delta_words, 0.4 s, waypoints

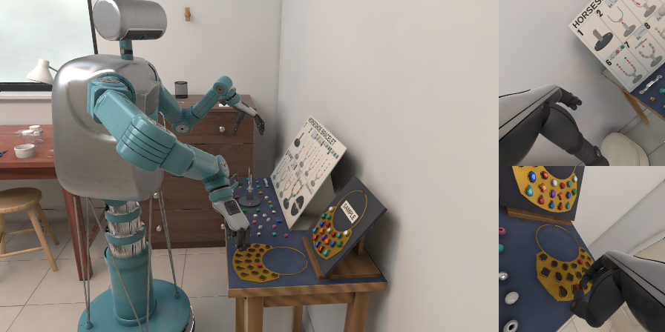R -23 559 829, 0 100 0, 54 0 -84, 2, tips 18 34 107, 18 57 108, 6 44 63. L 0 423 1495, 0 100 0, -100 0 -8, 96, tips 15 12 123, 21 -106 124, 4 -106 125. Base. Camera 581, 1 36 93, 100 -2 0

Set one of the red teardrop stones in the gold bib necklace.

R right 1 down 6 near 9 tipaway 0 close 1t501506497i501494497m500500500 L right 1 tipaway 0 B500501500
